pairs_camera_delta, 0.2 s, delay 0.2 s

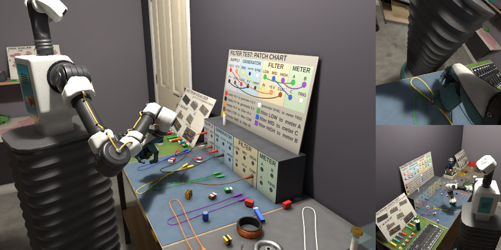R -171 169 1214, 9 98 15, -93 3 38, 11, tips 17 29 106, 17 65 108, 6 43 74, -10 41 66, -21 39 59. Base. Camera 637, -3 -95 -32

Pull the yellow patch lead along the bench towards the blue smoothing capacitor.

position x=-3 y=+7 z=+1 rotation rx=+0.0 ry=+2.9 rz=+2.4 grip=+1 thumb thumb_x=+0 thumb_y=+0 thumb_z=+0 index index_x=+0 index_y=+0 index_z=+0 middle middle_x=+0 middle_y=+1 middle_z=+0 ring ring_x=+0 ring_y=+0 ring_z=+0 little little_x=+0 little_y=+0 little_z=+0 | base forward=+0 left=+0 turn_left=+0.0
